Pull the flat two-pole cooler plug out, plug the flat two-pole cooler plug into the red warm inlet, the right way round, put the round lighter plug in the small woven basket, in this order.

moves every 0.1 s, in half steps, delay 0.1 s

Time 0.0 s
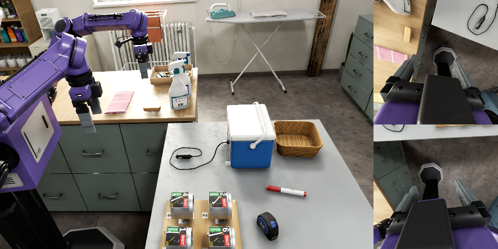C535 R421613419500600500510500400094e378583351 L444625528500600500510500400094e364581551

hold
R500494500 L500494500
R500482500e500482500 L500482500e500482500
R500464500e500464500 L500464500e500464500
R500448500e500450500 L500448500e500450500
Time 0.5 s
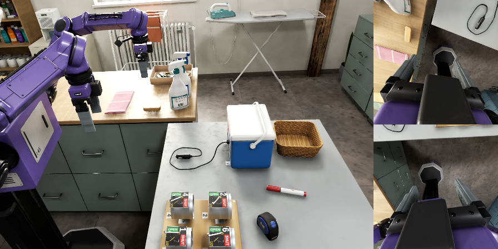C535 R422610419500600500510500400094e378580351 L444622528500600500510500400094e364578551

R498438499e498444503 L498436499e500444496
R498438499e498444503 L498438499e500446496
R500444500e497446501 L500444500e499448497
R500450500e500448500 L500450500e500450500
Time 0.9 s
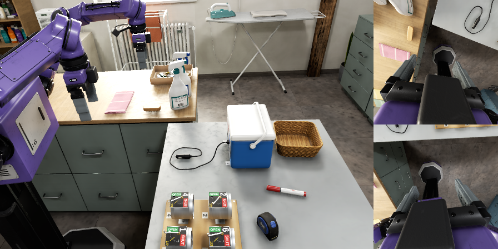C535 R421599419500600500510500400094e378570352 L444611528500600500510500400094e364568551

R500452500e500450500 L500452500e500450500
R500458500e502454497 L500458500e500452504
R500472500e503466495 L500474500e499464506
hold
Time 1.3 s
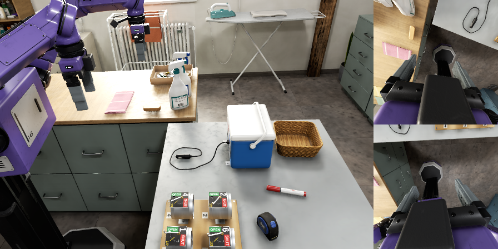C535 R421592419500600500510500400094e378562352 L444604528500600500510500400094e364560551

R500498500 L500498500
hold
hold
hold
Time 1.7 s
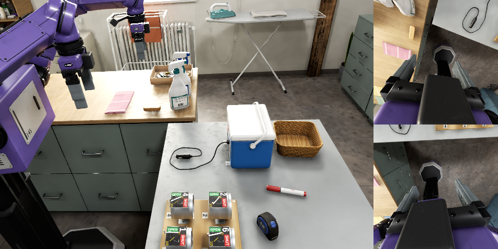C535 R422592419500600500510500400094e378561351 L444604528500600500510500400094e364559551

hold
B503500495
B509500484
B517500469
B524499454
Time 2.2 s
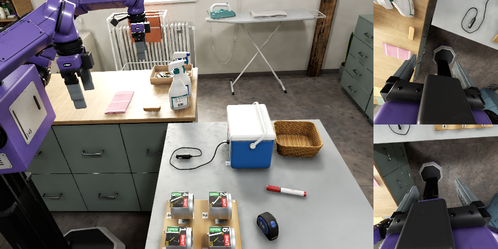C535 R422591417501600500507500400094e377561349 L447603525500600500507500400094e372559550

R509504494 L510504495 B530498442
L509502494 B535498434
L502500492 B539498430
B540497426
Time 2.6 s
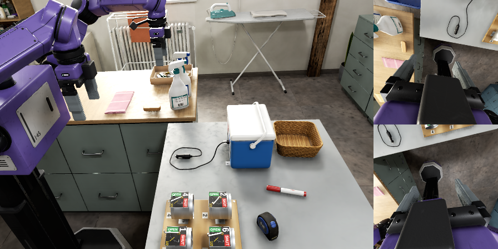C535 R429592399500600500489500401094e372561340 L473604501500600500489500401094e404559538

B539497425
L499498497 B537497431
B534498440
L497498501 B528498450
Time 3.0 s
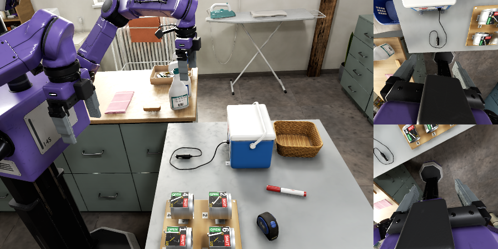C535 R432592376500600500468500405094e364561332 L497604467500600500468500405094e437559518

L497498505 B521499461
B514499475
B506500490
R498496508 L495498509
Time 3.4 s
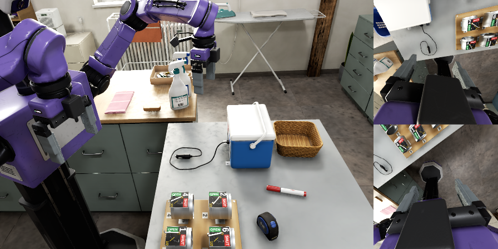C535 R432592365500600500459500409094e360561329 L506604449500600500459500409094e448559509

hold
L497498505
R501502498
hold
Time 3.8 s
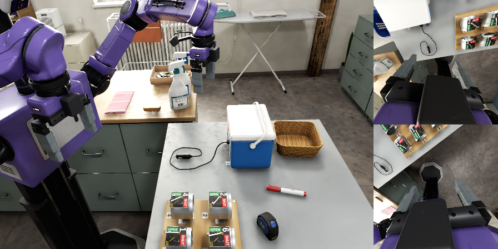C535 R432591367500600500459500409094e361561329 L505603450500600500459500409094e448559510

hold
hold
hold
hold
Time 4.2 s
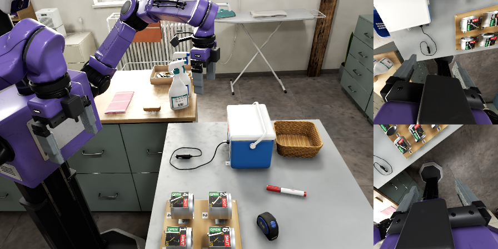C535 R432592366500600500459500409094e361561329 L506603450500600500459500409094e448559510

hold
hold
L499514502500498496500
L498532508498496492500
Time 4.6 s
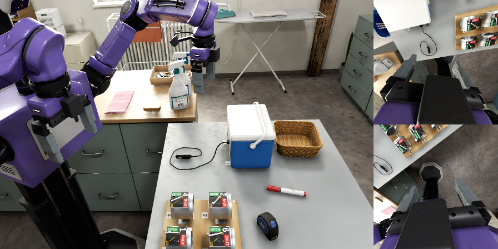C535 R432592366500600500459500409094e361561329 L506604450500600500459500409094e448559510

L496558519496492484500
L494578525493490477500
L494596529492486471500e488532582
L493608531492486467500e491540581
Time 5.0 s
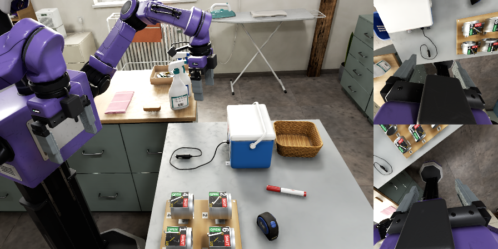C535 R432592366500600500459500409094e361561329 L505614453511599498464502407094e446562521

L496614530492484467500e489544575
L496614530492486467500e497556571
L500614528492484467500e506568564
L504614528491484464487e509570555
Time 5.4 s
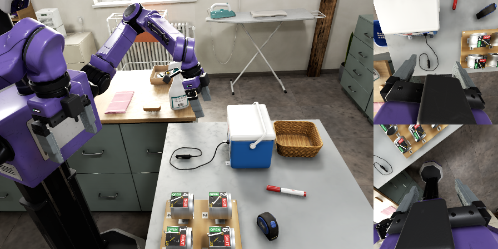C535 R432592366500600500459500409094e361561329 L504635458531595495473504404094e445572534

L509614527491484464500e509558538
L513614524491484464473e513550524
L520612521493484465500e522546511
L523612521493484465485
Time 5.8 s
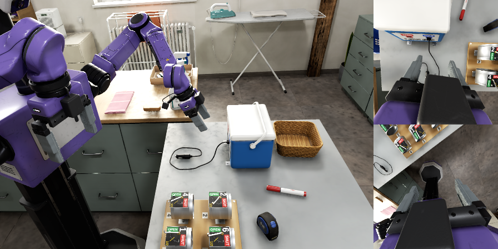C535 R432592366500600500459500409094e361561329 L506655463550586495484503401062e448581539

L526606518494486468500
L527596517493488470493
L522572513494490475500
L517550510496494484500
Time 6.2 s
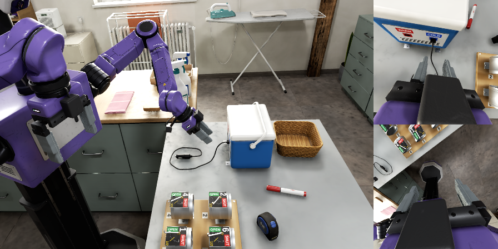C535 R432592366500600500459500409094e360561329 L510673466566575496493501400040e454588536

L512526507499496490500
L507514504
L503506502
hold
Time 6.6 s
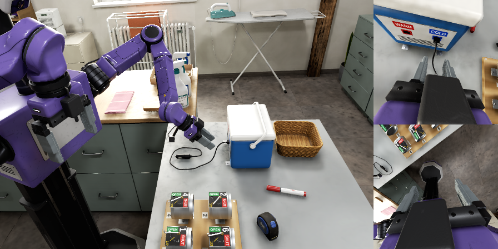C535 R432592366500600500459500409094e361561329 L512678467570571497496500400040e456590535

hold
hold
L512502503
L524504503499500497500
L540508503
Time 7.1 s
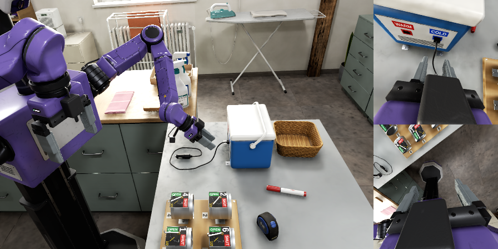C535 R432592366500600500459500409094e361561329 L513679467570571497496500400040e456591534

L551510505
L552510503
L546506502
L533502499
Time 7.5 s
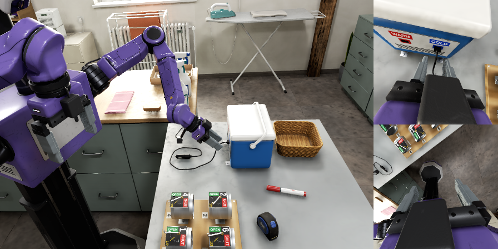C535 R432592366500600500459500409094e361561329 L522680468571570497496500400040e459591531

L524498498
L514498499
hold
hold
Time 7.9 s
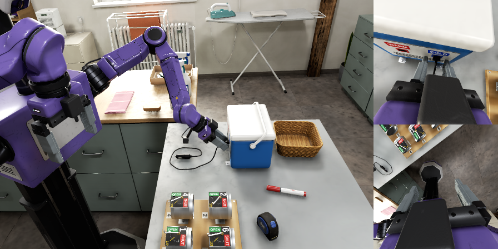C535 R432592366500600500459500409094e361561329 L526680468571570497496500400040e459590530

L500500500500500500460
hold
hold
hold
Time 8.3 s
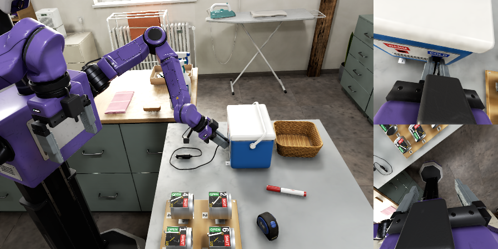C535 R432592366500600500459500409094e360561329 L526680467571570497496500400017e459590530

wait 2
L493500500
L486500501
L478500501
L470500503
L459500506
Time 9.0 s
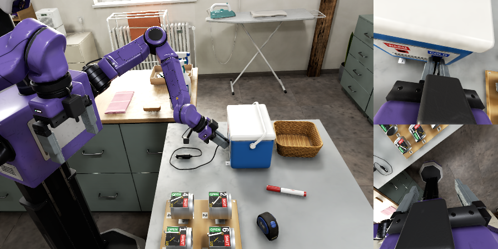C535 R433592366500600500459500409094e361561329 L526680467572570497496500400017e459591531

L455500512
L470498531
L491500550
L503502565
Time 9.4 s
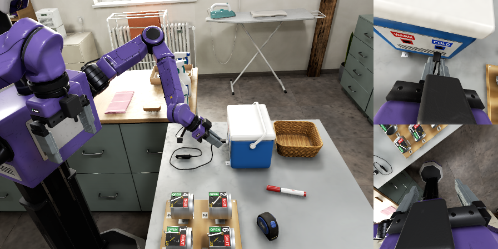C535 R431592366500600500459500409094e360561329 L519680471571570497495500400017e455592537

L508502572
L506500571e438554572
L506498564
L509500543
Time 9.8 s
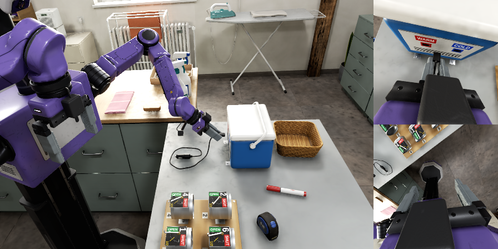C535 R432592366500600500459500409094e361561329 L520680483571570496495500400017e444601550

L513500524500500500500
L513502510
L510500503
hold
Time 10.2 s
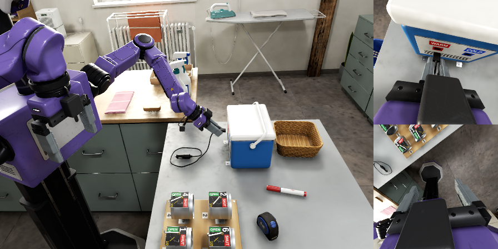C535 R432592366500600500459500409094e360561329 L522681488571570496495500400017e442603552

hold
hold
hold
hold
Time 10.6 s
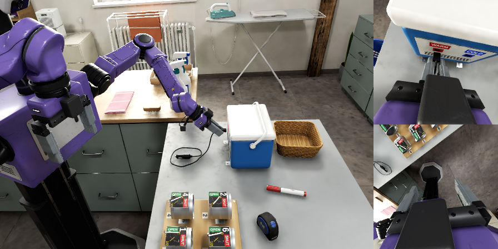C535 R432592366500600500459500409094e361561329 L522680488571570496495500400017e442603552

L501500498501500498500
L503500499499500490500
L504500500500500481500
L506500501499500474500
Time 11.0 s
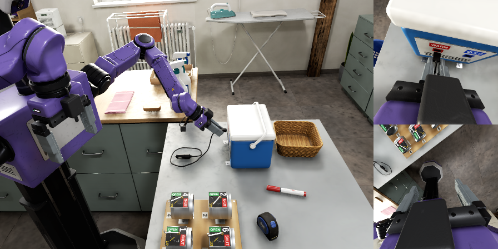C535 R432592366500600500459500409094e361561329 L523680488573568496495500400017e441605552

L507500500498500473500
L508500498498500480500
L509500496
L511500497
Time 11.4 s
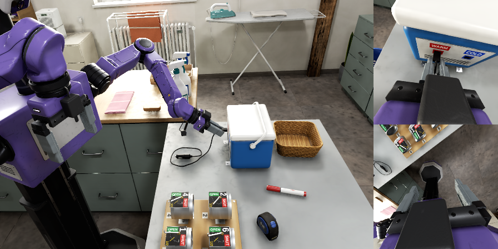C535 R432592366500600500459500409094e361561329 L524680488582557496495500400017e442608552

L510500499
hold
hold
hold
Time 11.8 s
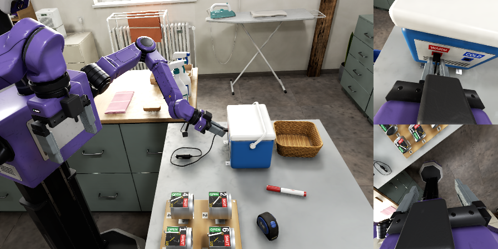C535 R432592366500600500459500409094e361561329 L525681487582557496495499400017e443606551

hold
L502498501500500500506
hold
hold
hold
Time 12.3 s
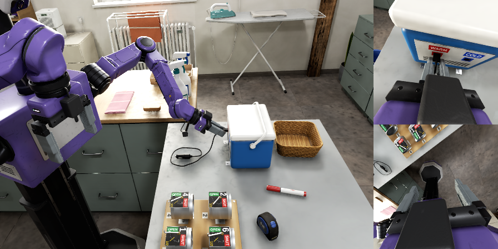C535 R432592366500600500459500409094e361561329 L525681487582557496495499400017e443607552

hold
L504500500
hold
L506500501501500498506
hold
L504498500
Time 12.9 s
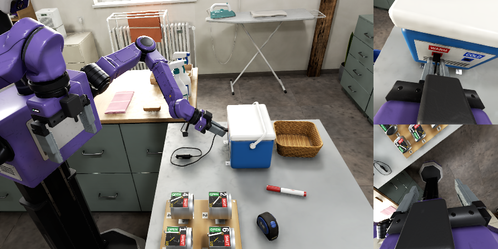C535 R432592366500600500459500409094e361561329 L526681487582557496495500400017e443606551

hold
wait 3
L504498500500500500490
L507498500
L512500500
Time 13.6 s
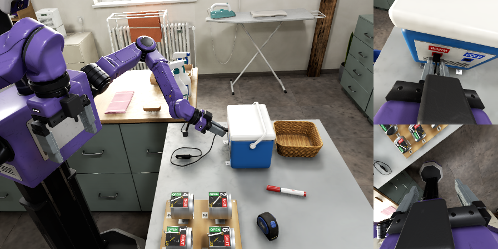C535 R432592366500600500459500409094e361561329 L526681487582557496495500400017e443606551

L516500500
L519500500
L522500499
L523500500
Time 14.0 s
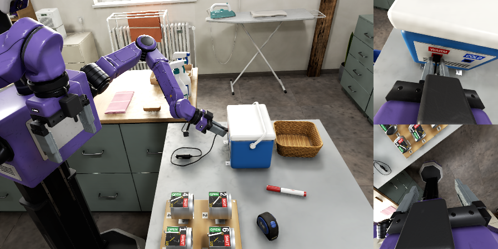C535 R431592366500600500459500409094e361561329 L526681487582557496495500400017e444605550

hold
hold
L509500501
L503500502
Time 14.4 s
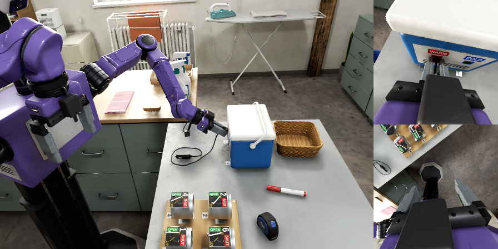C535 R431592366500600500459500409094e361561329 L528681487582558496495500400017e445604549

L499500502
L496500500
L493500500
hold
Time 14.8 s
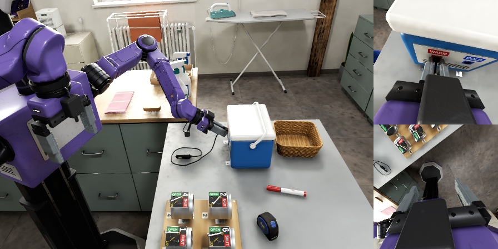C535 R432592366500600500459500409094e360561329 L528681487582557496495500400017e444605550

hold
L493498500500500500500
hold
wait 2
L497498501
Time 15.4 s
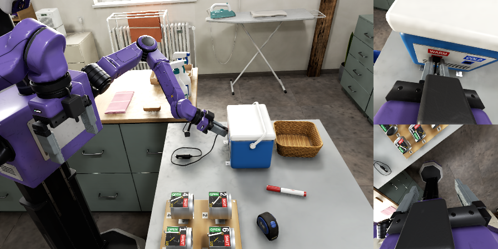C535 R432592366500600500459500409094e360561329 L528681487582557496495500400017e444605550

hold
hold
hold
L496498502500500500523
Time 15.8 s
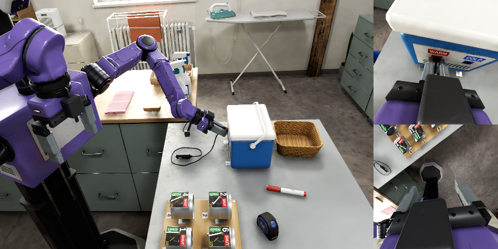C535 R432592366500600500459500409094e360561329 L528681487582557496495500400017e444605550

hold
hold
hold
L497496498
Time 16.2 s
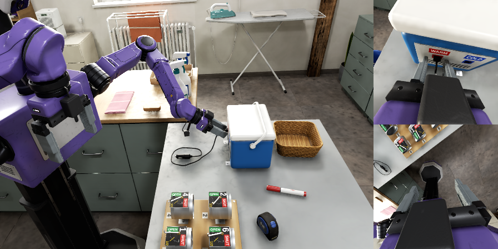C535 R432592366500600500459500409094e361561329 L527680488582557496495500400040e444605551

L486486501e467536524
L469476497501498503500e436588541
L450472493499498509500e417628544
L440476487500500519500
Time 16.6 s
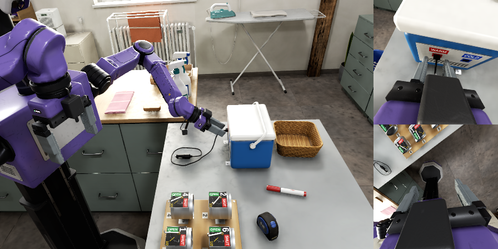C535 R432592366500600500459500409094e361561329 L523677487581559496496500400040e435618556

L437490485502500532500
L435504479503500542500
L436512475503500546500
L434516474503500546500
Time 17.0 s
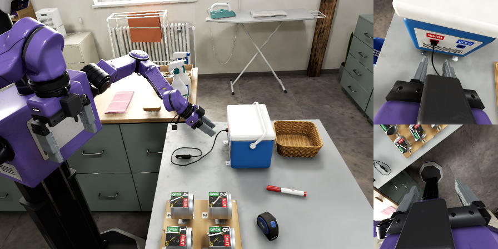C535 R432592366500600500459500409094e361561329 L511677484566575497496499400040e433621557

L433514476503500546500
L430512476503500549500
L431510475503500549500
L431510475503498549500
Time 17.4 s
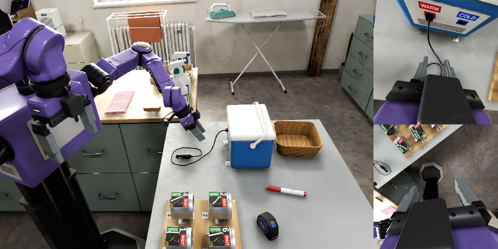C535 R432592366500600500459500409094e361561329 L499679480543590498495500400040e440609554

L432512473503498549500
L433510476502498548500
L437508476501500545500
L442508479501500540500e529448459
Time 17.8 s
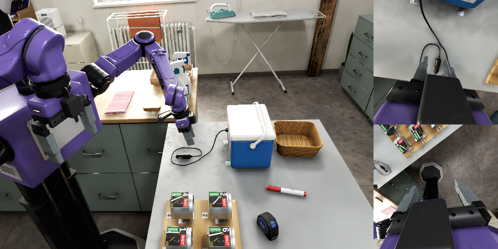C535 R432592366500600500459500409094e361561329 L488681475516599499496500400040e446598548

L455506485502500532500
L470504489501498522500
L484500492
hold
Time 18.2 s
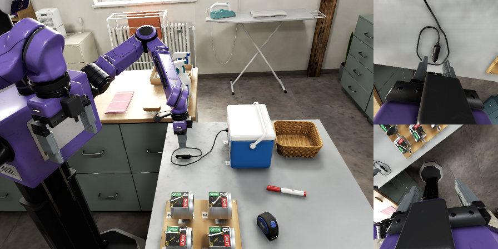C535 R432592366500600500459500409094e361561329 L481681473501600500496500400040e449592543

L497500501501500503500
hold
hold
hold
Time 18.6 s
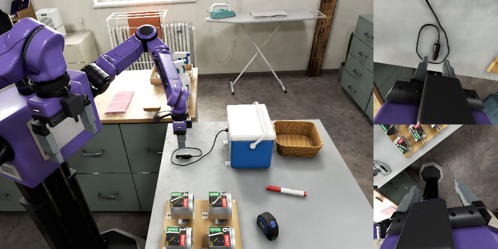C535 R432592366500600500459500409094e361561329 L481681473500600500496500400040e449592542

L500512500
L499528502
L499550502500502500500
L499566502500504500500
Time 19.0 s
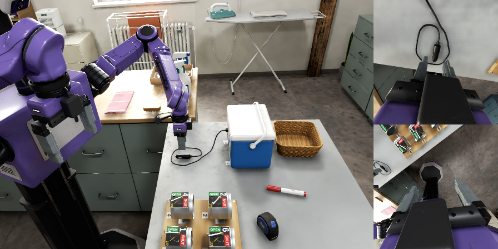C535 R432592366500600500459500409094e361561329 L481686473500600500496500400040e451592541

L499570502e524520484
L499566502
L497552501
L500540500
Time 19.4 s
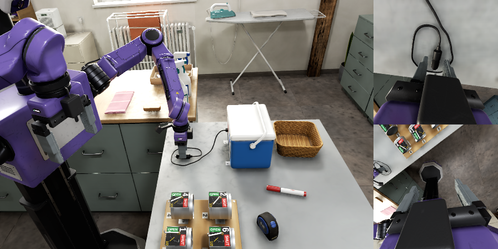C535 R432592366500600500459500409094e361561329 L481697473500600500494500400040e455595537

L500522500
hold
hold
L500500500498500499460
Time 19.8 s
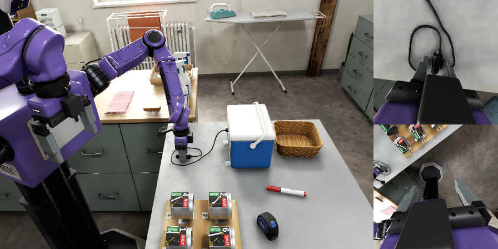C535 R432592366500600500459500409094e361561329 L481700473500600500494500400040e456596536

hold
hold
hold
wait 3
L502482501500496500500
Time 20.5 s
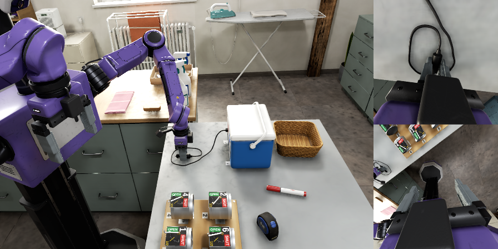C535 R432592366500600500459500409094e361561329 L481700473501600499494499400020e456596537

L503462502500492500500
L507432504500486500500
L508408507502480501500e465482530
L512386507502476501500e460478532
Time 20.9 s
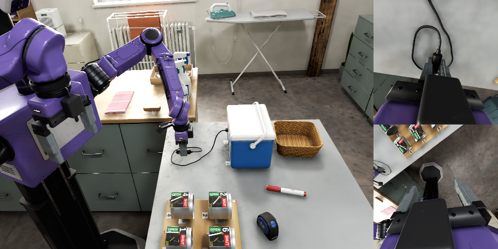C535 R432592366500600500459500409094e361561329 L482690474501600499502499400020e452594541

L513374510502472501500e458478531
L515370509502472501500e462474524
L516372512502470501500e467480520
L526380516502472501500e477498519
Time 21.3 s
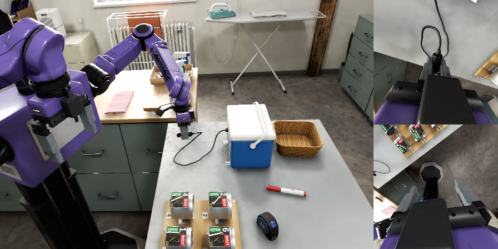C535 R432592366500600500459500409094e361561329 L484668475501600499519499402020e445590546

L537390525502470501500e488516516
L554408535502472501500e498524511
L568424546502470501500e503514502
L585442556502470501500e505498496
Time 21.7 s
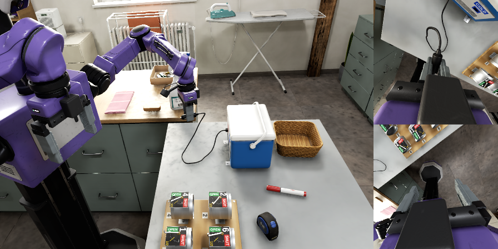C535 R432592366500600500459500409094e361561329 L493651481500600500535500406020e443594549

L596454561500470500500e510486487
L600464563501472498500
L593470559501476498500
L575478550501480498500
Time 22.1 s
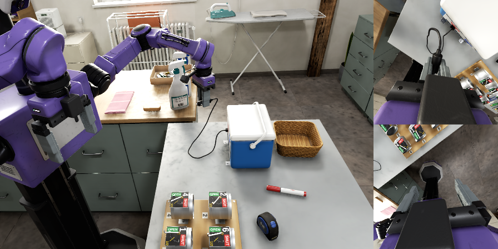C535 R432592366500600500459500409094e361561329 L509643491500600500551500414020e445590546

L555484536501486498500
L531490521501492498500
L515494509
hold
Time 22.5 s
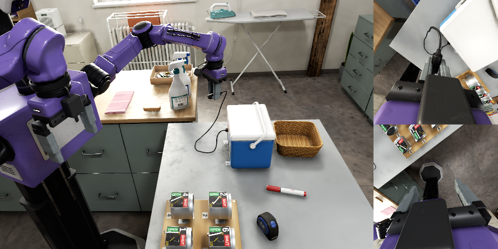C535 R432592366500600500459500409094e361561329 L517641496500600500556500417020e447588543

L500500500
hold
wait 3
B504500500
B514500500
